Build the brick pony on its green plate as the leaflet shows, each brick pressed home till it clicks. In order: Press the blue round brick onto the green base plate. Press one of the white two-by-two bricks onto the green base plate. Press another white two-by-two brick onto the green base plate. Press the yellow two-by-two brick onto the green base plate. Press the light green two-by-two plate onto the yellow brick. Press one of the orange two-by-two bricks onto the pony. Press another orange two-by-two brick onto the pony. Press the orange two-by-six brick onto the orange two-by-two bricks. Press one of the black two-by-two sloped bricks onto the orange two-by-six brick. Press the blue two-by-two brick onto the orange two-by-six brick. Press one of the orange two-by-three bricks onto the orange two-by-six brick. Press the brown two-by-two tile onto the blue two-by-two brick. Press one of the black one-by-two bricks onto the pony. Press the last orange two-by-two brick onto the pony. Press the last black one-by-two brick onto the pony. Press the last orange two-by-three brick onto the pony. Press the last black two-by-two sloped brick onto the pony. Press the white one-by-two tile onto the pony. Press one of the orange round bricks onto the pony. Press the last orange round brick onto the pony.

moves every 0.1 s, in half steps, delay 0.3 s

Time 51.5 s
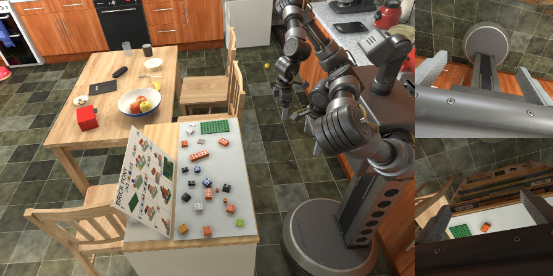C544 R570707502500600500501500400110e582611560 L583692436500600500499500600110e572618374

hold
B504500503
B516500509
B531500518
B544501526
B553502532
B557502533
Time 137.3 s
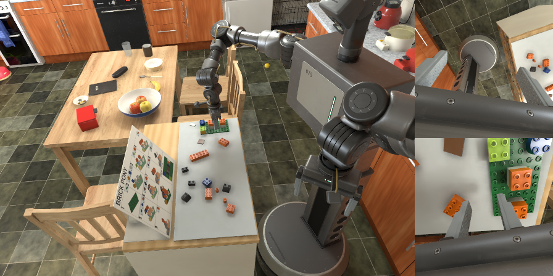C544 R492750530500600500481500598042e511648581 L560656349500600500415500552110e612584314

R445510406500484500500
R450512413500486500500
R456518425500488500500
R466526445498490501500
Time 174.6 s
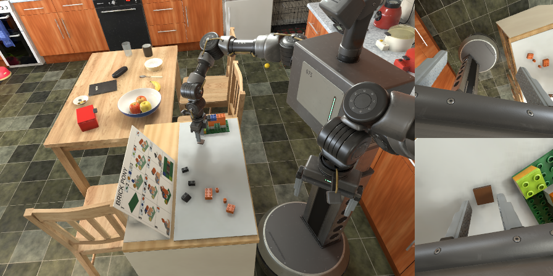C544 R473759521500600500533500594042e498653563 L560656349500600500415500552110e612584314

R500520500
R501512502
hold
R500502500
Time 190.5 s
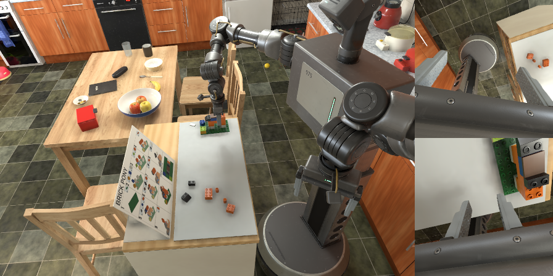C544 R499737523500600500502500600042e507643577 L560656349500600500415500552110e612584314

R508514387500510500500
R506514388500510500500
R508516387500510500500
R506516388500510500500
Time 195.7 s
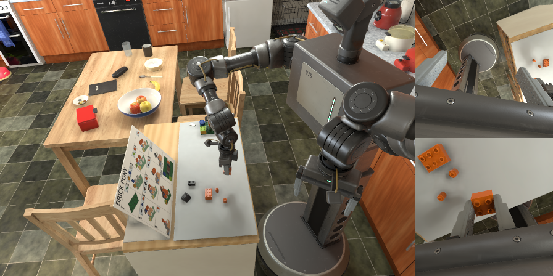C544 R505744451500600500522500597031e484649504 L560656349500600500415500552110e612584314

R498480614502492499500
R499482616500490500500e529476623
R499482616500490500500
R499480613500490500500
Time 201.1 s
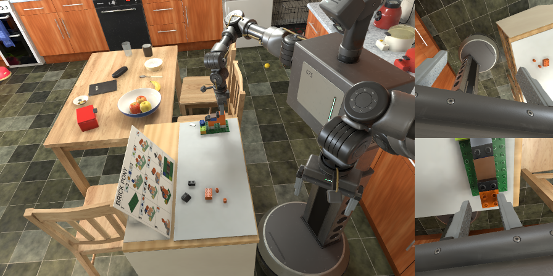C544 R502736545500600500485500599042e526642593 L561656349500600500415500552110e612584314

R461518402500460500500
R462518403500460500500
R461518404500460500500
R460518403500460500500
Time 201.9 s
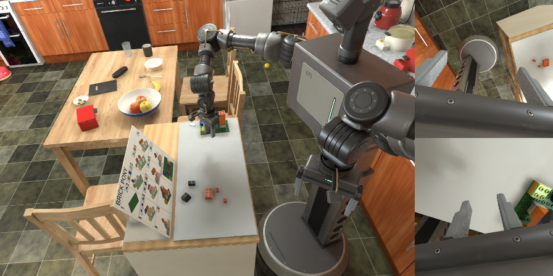C544 R486742505500600500435500576042e493643557 L560656349500600500415500552110e612584315

R461518404498460501500
R460518403498460501500
R461518404500462500500
R460520407500462500500
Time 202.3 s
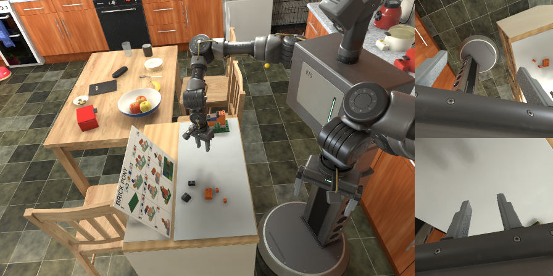C544 R477746485500600500416500554042e486644536 L560656349500600500415500552110e612584315

R463524410498462501500
R466526418498464501500
R473530438500470503500
R483534460500478503500
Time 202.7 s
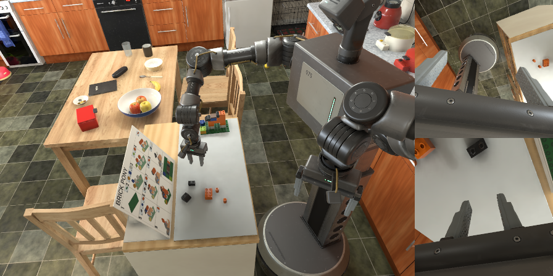C544 R470749468501600500405501532042e483647514 L560656349500600500415500552110e612584315

R491528482498488501500
R498518494500494500500
R500510500
R500504500
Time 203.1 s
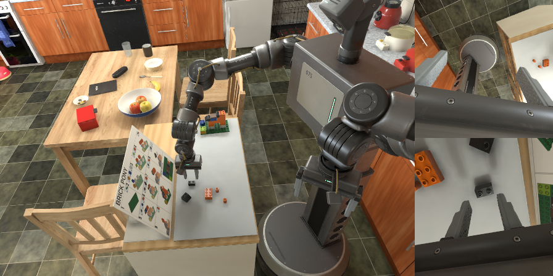C544 R464756452500600500400500507042e485652498 L560656349500600500415500552110e612584315

hold
hold
hold
R498508501
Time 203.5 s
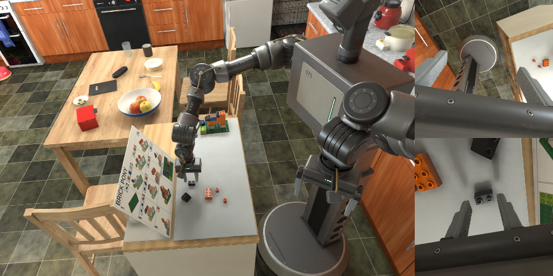C544 R463759451500600500400500504042e486654496 L560656349500600500415500552110e612584315

R500518503
R501524502
R500522500
R500516500
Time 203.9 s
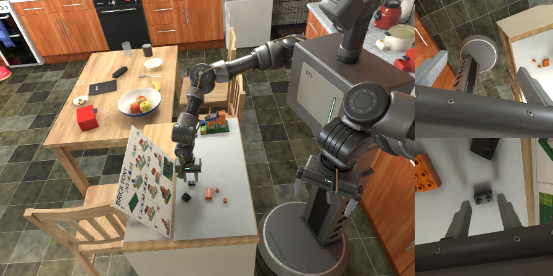C544 R463759451500600500400500505042e486654496 L560656349500600500415500552110e612584315

R500508500
hold
hold
R500502500500498500460
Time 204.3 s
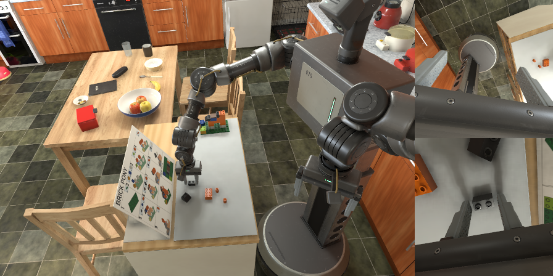C544 R463764451500600500400500505042e486658495 L560656349500600500415500552110e612584315

hold
hold
hold
hold
hold
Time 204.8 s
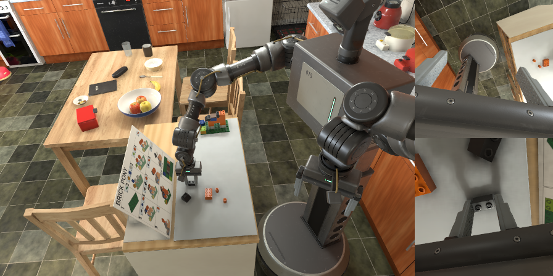C544 R463764451500600500400500504031e487658495 L560656349500600500415500552110e612584315

R502480506500506500500
R506460515500512500500
R514448539500522500500
R524452565500532500500
R529458586499538498500e488466601
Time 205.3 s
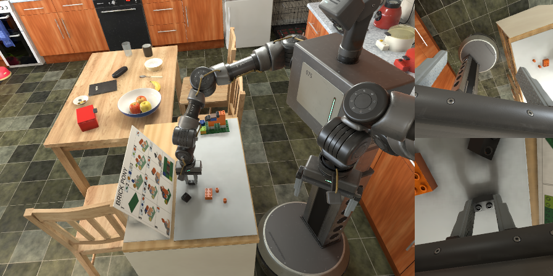C544 R463762452500600500400500506031e486657495 L560656349500600500415500552110e612584315

R532466593499538498500
R534470595499538498500
R536472595502540499500
R536472595502540499500
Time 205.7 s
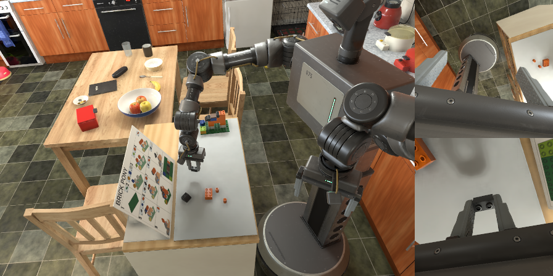C544 R468752466499600500404500529031e483650512 L560656349500600500415500552110e612584315

R535472596502540499500
R535472596500540500500
R534472595500540500500
R535472596499540498500e539480596
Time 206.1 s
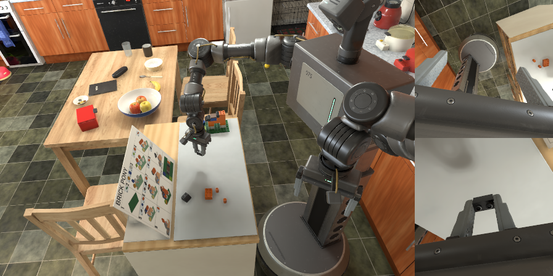C544 R475747485499600500416500554031e485646533 L560656349500600500415500552110e612584315

R534474595499540498500
R535474594502540499500
R536472595502540499500
R535470596502540499500
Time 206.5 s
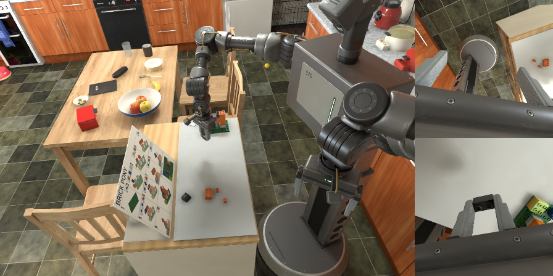C544 R482741505499600499435500576031e492642555 L560656349500600500415500552110e612584315

R534472595500538500500
R534474595500538500500
R534478595500538500500
R531486584502534499500
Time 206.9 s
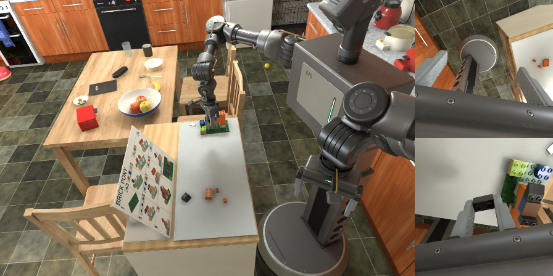C544 R489735524500600500459500591031e504640574 L560656349500600500415500552110e612584315

R526498571502530499500
R516514548502522499500
R508528527500516500500
R503528510
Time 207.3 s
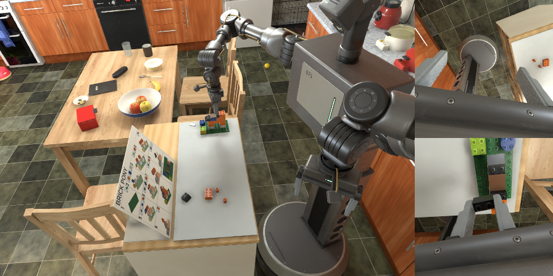C544 R496731543500600500484500599031e522640590 L560656349500600500415500552110e612584315

R502520503
hold
hold
R500500500
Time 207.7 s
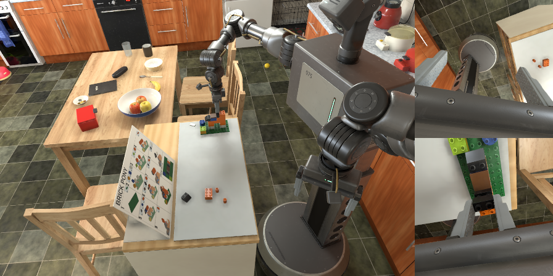C544 R497736548500600500493500600031e527642594 L560656349500600500415500552110e612584315

hold
hold
R499502498
R500504497
R502506499
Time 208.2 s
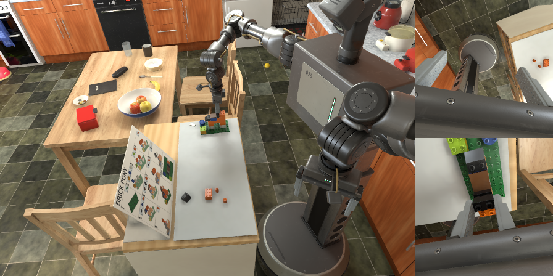C544 R498737548500600500493500600031e527642594 L560656349500600500415500552110e612584315

R500508500
R500510500
R500512500
R500514500
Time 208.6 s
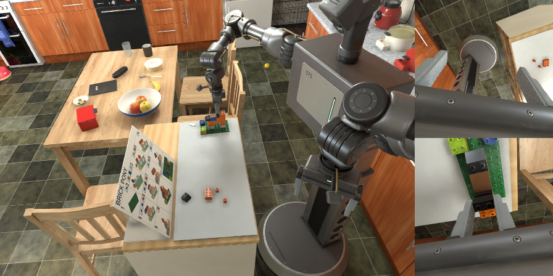C544 R498737548500600500493500600031e527642594 L560656349500600500415500552110e612584315

R500512500
hold
R501512502
hold
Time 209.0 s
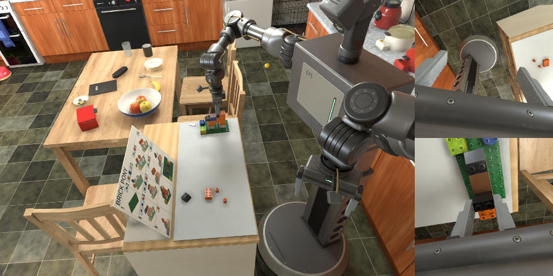C544 R498739548500600500493500600031e526642594 L560656349500600500415500552110e612584315

hold
R501506502
R501502502500500500511
hold
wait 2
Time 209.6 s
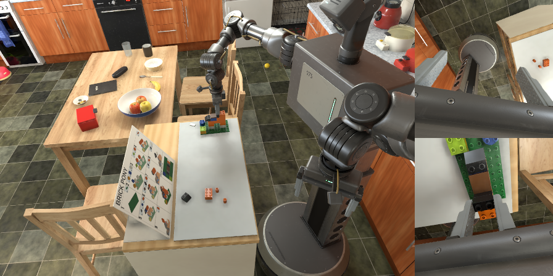C544 R498739548499600500493500600031e526643594 L560657349500600500415500552110e612584315

hold
R499498498
hold
hold
hold
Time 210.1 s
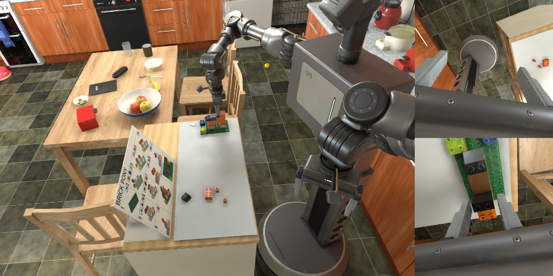C544 R498739548500600500493500600042e527643594 L560656349500600500415500552110e612584315

R500480500
R500462497500498500500
R498460481500490500500e492484496
R497470460499482498500e470482480 Le500496500
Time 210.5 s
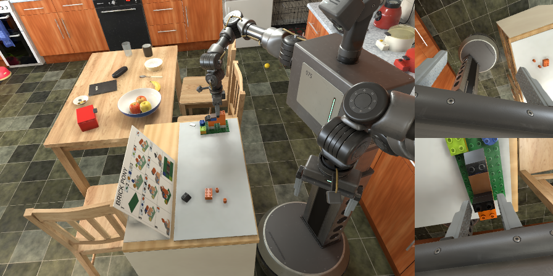C544 R497739548500600500493500600042e526643594 L560656349500600500415500552110e612584315

R490488430499474498500e440484457
R486502408500468500500e418490434
R485514394500462500500
R487518392500462500500
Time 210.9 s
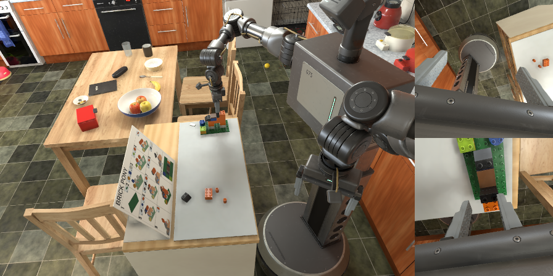C544 R497732544500600500487500599042e525640592 L561656349500600500415500552110e612584315

R487522392500462500500
R485522394500462500500
R487522392500462500500
R488522394500462500500e439508396
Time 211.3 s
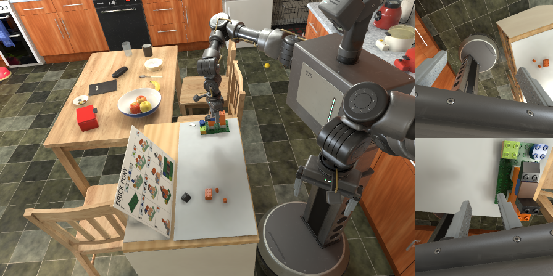C544 R494734524500600500462500593042e507639577 L560656349500600500415500552110e612584315

R487522392498462501500e450510393
R485520394498462501500e458512394
R485520394500462500500e465514394
R486522395500462500500e472516393
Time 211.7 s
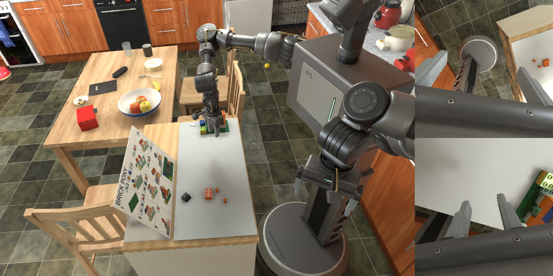C544 R492738502500600500439500579042e492641555 L560656349500600500415500552110e612584315

R486522395500462500500e480514393
R486522395498462501500
R485520394498462501500
R485520394500462500500
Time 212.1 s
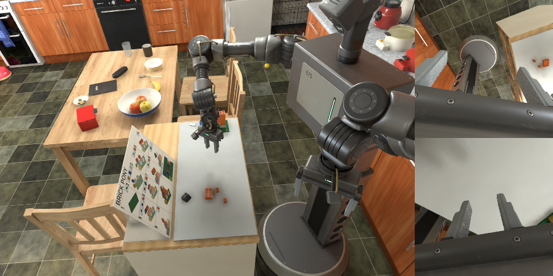C544 R489743480500600500420500559042e485644532 L560656349500600500415500552110e612584315

R486522395500462500500
R486524398498462501500
R488526407498466501500
R490528420500470500500
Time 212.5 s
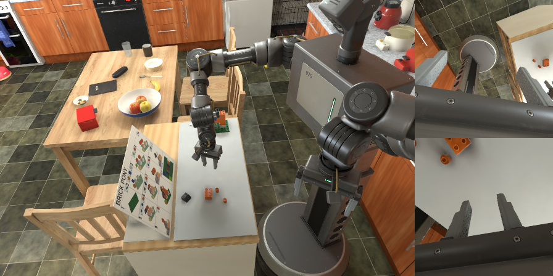C544 R486748458500600500406500535042e483647510 L560656349500600500415500552110e612584315

R492532443498476501500
R494532462498482501500
R497528482498490501500
R498518494500494500500
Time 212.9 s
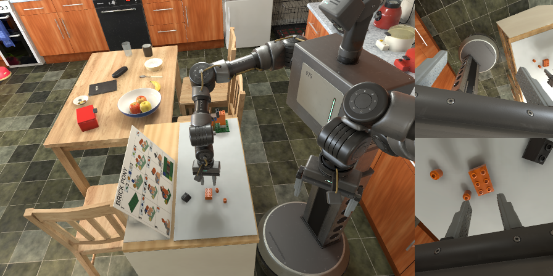C544 R483753439501600500401500511042e487651490 L560656349500600500415500552110e612584315

hold
hold
hold
R501510502
